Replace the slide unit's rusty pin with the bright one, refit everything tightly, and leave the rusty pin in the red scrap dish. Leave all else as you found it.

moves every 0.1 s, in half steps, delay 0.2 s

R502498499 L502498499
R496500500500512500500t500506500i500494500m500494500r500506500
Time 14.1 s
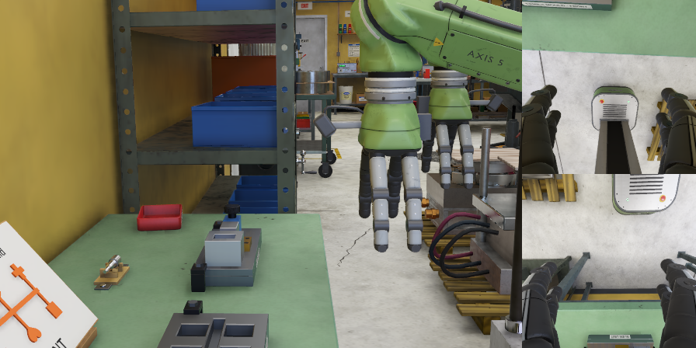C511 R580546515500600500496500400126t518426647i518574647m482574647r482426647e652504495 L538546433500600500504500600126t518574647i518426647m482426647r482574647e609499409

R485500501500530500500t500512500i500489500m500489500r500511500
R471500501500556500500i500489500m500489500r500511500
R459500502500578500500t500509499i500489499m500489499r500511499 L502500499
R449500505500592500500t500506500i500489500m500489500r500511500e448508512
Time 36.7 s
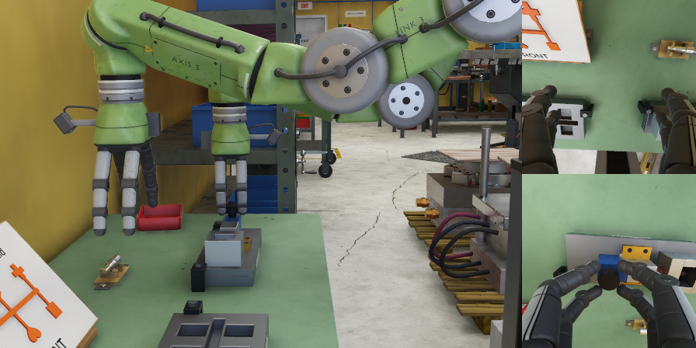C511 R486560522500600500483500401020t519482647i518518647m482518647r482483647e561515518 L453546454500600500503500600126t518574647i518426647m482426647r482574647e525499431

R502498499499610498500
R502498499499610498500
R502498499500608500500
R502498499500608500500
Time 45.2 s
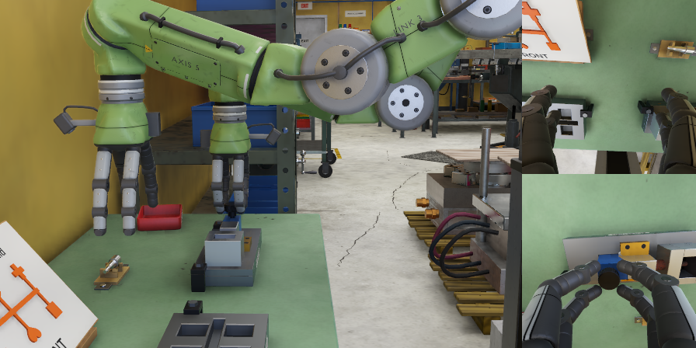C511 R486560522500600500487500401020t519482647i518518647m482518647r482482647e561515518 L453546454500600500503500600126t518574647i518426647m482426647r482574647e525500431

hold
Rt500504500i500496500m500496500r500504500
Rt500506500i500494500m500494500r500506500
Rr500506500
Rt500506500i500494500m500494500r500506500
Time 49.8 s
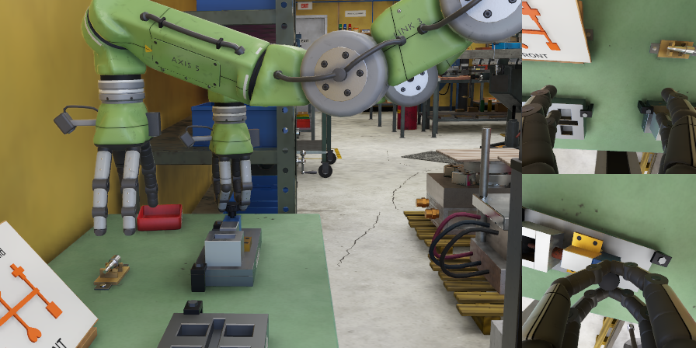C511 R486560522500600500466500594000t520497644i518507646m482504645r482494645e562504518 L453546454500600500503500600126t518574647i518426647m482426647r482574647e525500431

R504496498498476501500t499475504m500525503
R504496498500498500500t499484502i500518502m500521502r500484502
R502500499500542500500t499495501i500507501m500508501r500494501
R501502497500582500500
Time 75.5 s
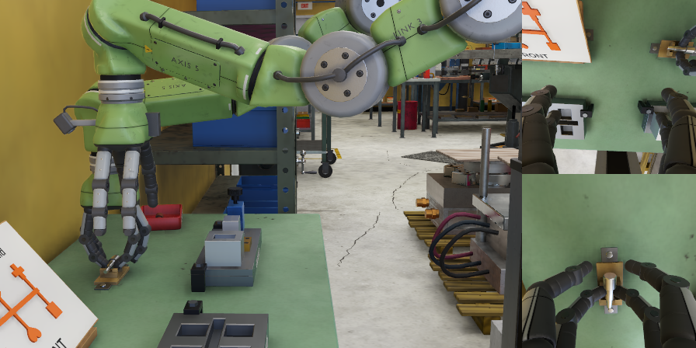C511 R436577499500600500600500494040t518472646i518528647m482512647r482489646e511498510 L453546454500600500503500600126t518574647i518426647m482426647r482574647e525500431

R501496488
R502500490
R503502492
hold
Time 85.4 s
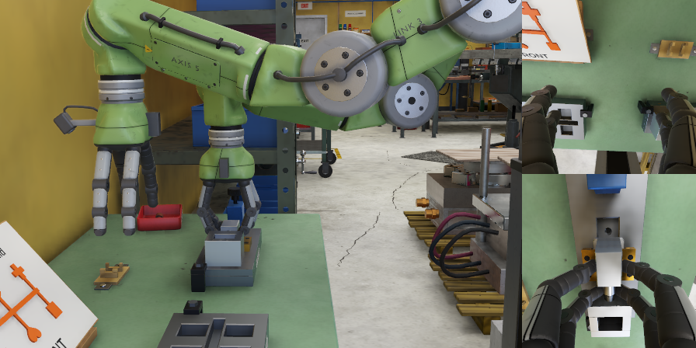C511 R485569507500600500600500494026t520479648i518521647m482515648r482485648e561513517 L453546454500600500503500600126t518574647i518426647m482426647r482574647e525500431

R501498502t500496499i500505500m500506499r500494499
R502498510t499491499i500510500m500513499r500487499
R503496521t499494499i500507500m500511499r500489499
R503496525t499498500i500503500
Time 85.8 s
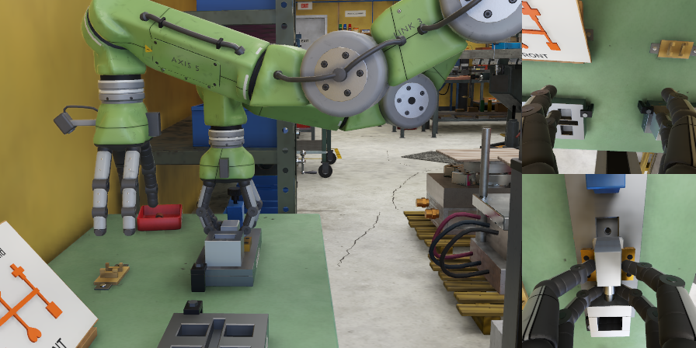C511 R485569507500600500600500494033t520476647i518525647m482519647r482481647e561513517 L453546454500600500503500600126t518574647i518426647m482426647r482574647e525500431

R502496523i500498500
R502496514
hold
R502500499
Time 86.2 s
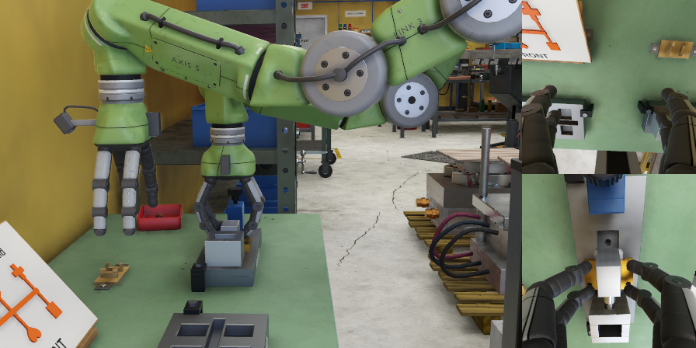C511 R485568512500600500600500494041t519472647i518529647m482528647r482472647e562513517 L453546454500600500503500600126t518574647i518426647m482426647r482574647e525500431

hold
hold
hold
Rt500506500i500495500m500495500r500505500
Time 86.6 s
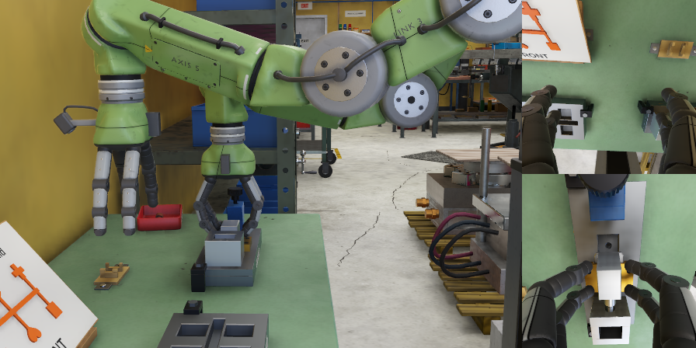C511 R485568512500600500600500494040t519472647i518528647m482528647r482472647e561513517 L453546454500600500503500600126t518574647i518426647m482426647r482574647e525500431

Rt500511500i500489500m500489500r500511500
Rt500505498i500493498m500493498r500507498
Rt500516494i500476492m500476492r500524492
Rt500502499i500497499m500498499r500502499
Rt500516495i500480493m500480493r500520493
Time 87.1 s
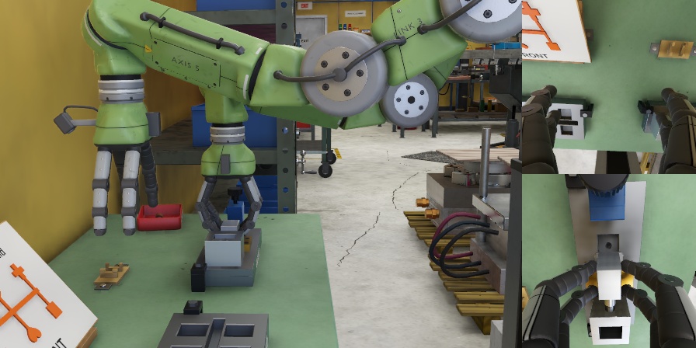C511 R485568512500600500600500494027t519479646i518521646m482521646r482479646e562513517 L453546454500600500503500600126t518574647i518426647m482426647r482574647e525500431

R501496497t500528487i500463480m500464481r500536481
Rt500536480i500453469m500454470r500546470
R501498493t500534481r500545471
R501496488i500454470m500455471
R501496484
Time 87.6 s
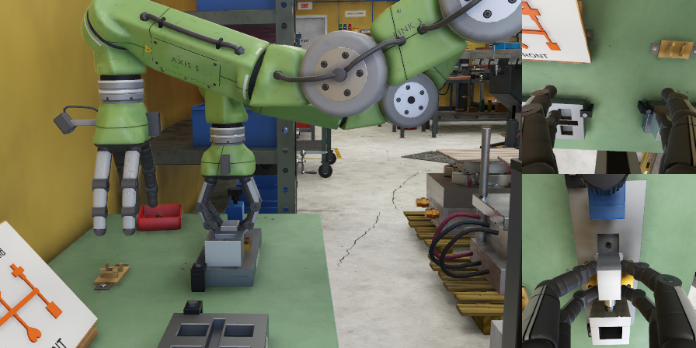C511 R485568512500600500600500494022t519482646i518520646m482519646r482482645e561513517 L453546454500600500503500600126t518574647i518426647m482426647r482574647e525500431

R500496482
R500496482
R501496484
R503496488
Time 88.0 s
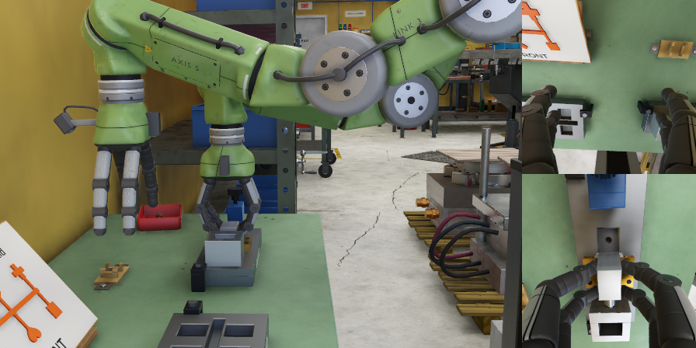C511 R485568510500600500600500494022t519482646i518520646m482519646r482482645e561513517 L453546454500600500503500600126t518574647i518426647m482426647r482574647e525500431

hold
hold
hold
R502496490t500518492i500474488m500474489r500525489
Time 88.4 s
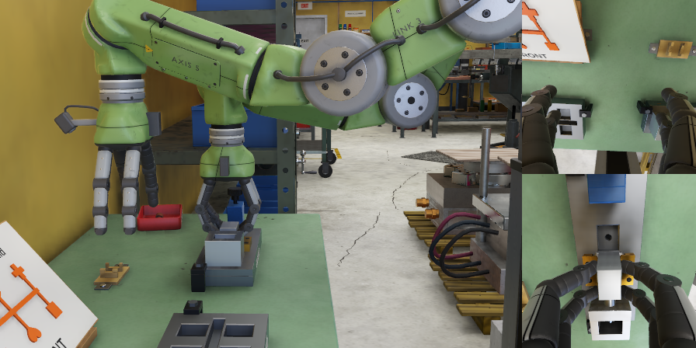C511 R485568509500600500600500494022t519482646i518520646m482519646r482482645e561513517 L453546455500600500503500600126t518574647i518426647m482426647r482574647e525500431

Rt499500500i500499500m500499500r500501500
R501498493t500499500i500501500m500501500r500499500
R502498495t500499500i500501500m500501500r500499500
Rt500499500i500501500m500501500r500499500
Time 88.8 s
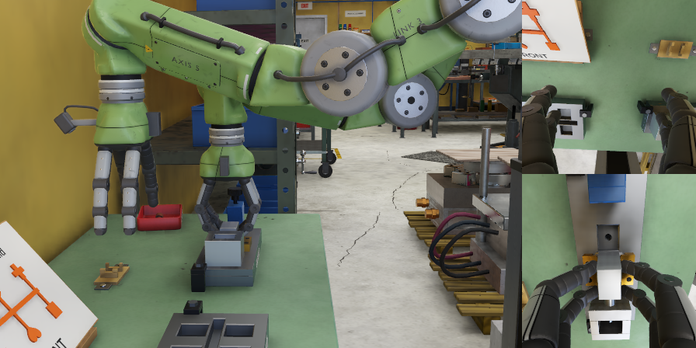C511 R485568509500600500600500494026t519480646i518521646m482521646r482480646e561513517 L453546454500600500503500600126t518574647i518426647m482426647r482574647e525500431

R503496501t500498500i500502500m500502500r500498500
R501484513t500493500i500506500m500506500r500494500
R503470525t500493500m500506500r500494500
R504456538t500495500m500504500
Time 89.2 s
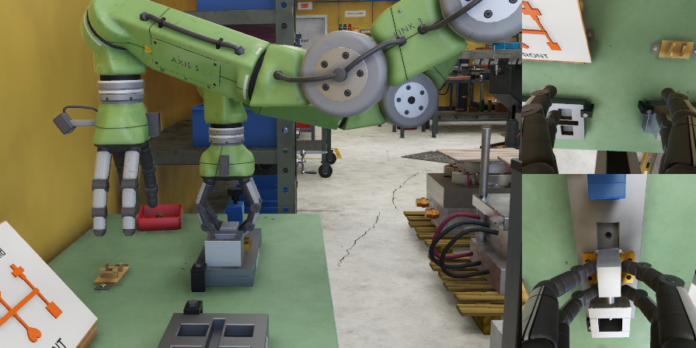C511 R484567509500600500600500494031t519477646i518524647m482524646r482477646e561513517 L453546454500600500503500600126t518574647i518426647m482426647r482574647e525500431

R507448548
R506448559
R506458565
R506470570
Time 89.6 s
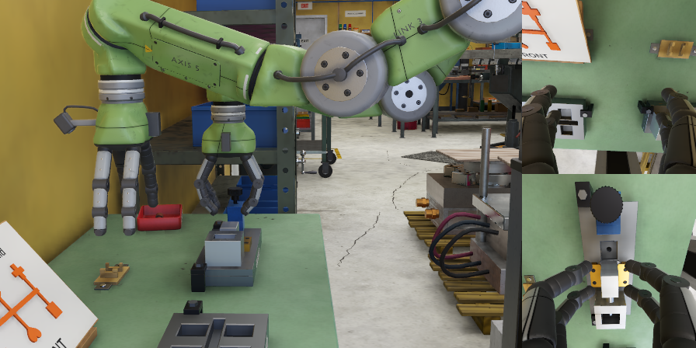C511 R485557520500600499600500494040t519472646i518528647m482528646r482473646e561510518 L453546454500600500503500600126t518574647i518426647m482426647r482574647e525500431

R505482568
R506490555
R504496538
R503498521
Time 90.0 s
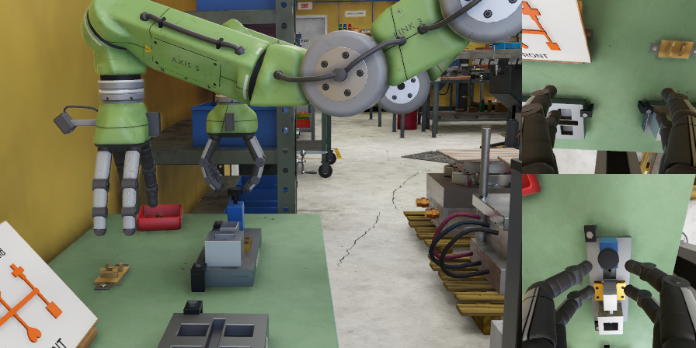C511 R486552534500600499600500494040t519472646i518528647m482528646r482472646e560507519 L453546454500600500503500600126t518574647i518426647m482426647r482574647e525500431

hold
hold
hold
hold
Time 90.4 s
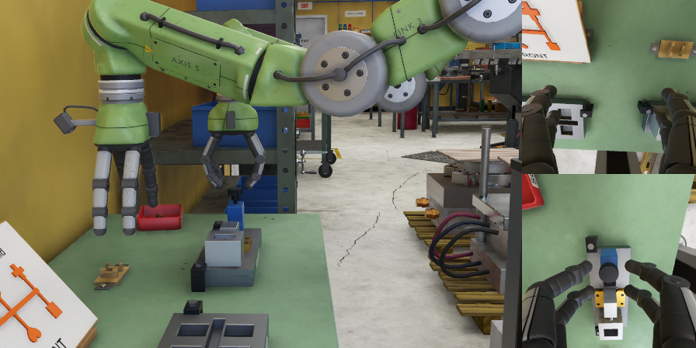C511 R486552537500600500600500494040t519472646i518528647m482528646r482472646e559507519 L453546454500600500503500600126t518574647i518426647m482426647r482574647e525500431

hold
R501500497
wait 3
R502514499501502502500
R504530498
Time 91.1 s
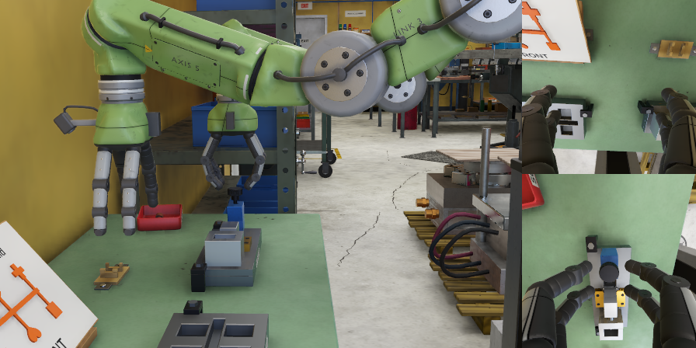C511 R486552536500600500600500494040t519472646i518528647m482528646r482472646e559507519 L453546454500600500503500600126t518574647i518426647m482426647r482574647e525500431

R504538498500502500500
R502538499
R502536499
R502528499
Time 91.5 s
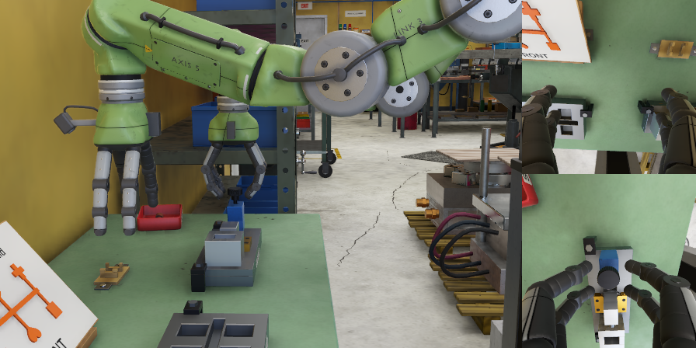C511 R486559536500600500600500493040t519472646i518528647m482528646r482472646e560510519 L453546454500600500503500600126t518574647i518426647m482426647r482574647e525500431

R502516499
hold
hold
hold
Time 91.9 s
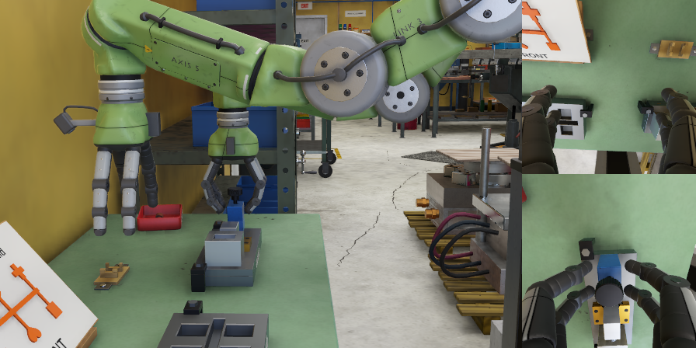C511 R486564536500600500600500493040t519472646i518528647m482528646r482472646e561511519 L453546454500600500503500600126t518574647i518426647m482426647r482574647e525500431

Rt500505500i500494500m500495500r500505500
Rt500511500i500489500m500489500r500510500
Rt500504499i500493499m500494499r500506499
Rt500515495i500477492m500478492r500522492
Rt500525488i500463480m500464481r500536481
